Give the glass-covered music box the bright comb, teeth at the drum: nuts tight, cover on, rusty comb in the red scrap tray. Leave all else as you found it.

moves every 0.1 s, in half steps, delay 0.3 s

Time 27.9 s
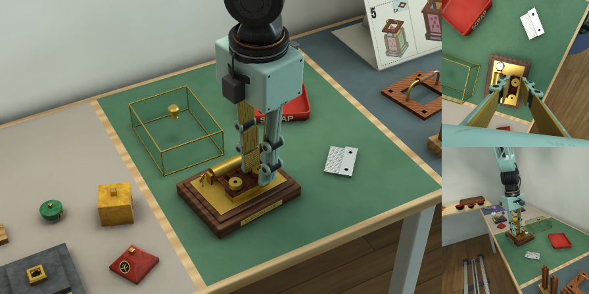C541 R512696461500600500556500417032e561505449

hold
hold
R500500500500498500468
hold
hold
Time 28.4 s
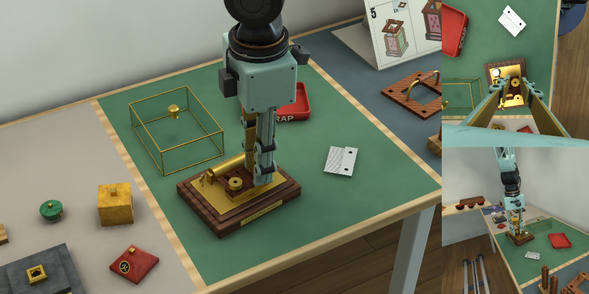C541 R512696461500600500530500405032e561505449

hold
hold
hold
R500500500500496500500
R500500500500478500500
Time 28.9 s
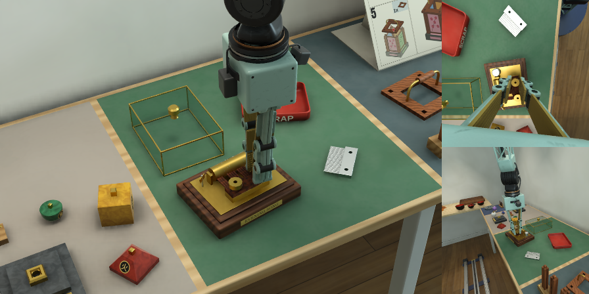C541 R511696461500600500531500405022e561505448

R500500500500456500500
R500500500500436500500
R500500500500424500500
R500500500500418500500
R500500500500416500500
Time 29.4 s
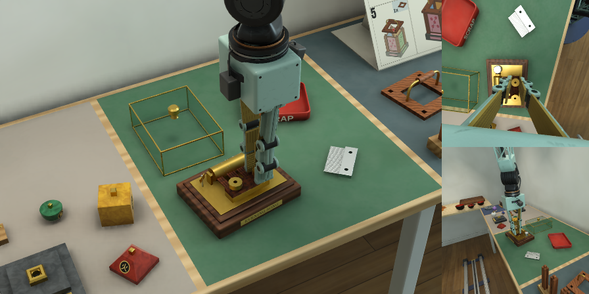C541 R512696461500600500551500414022e561505449

R500500500500418500500
R500500500500418500500
R500500500500418500500
R500500500500418500500
R500500500500416500500
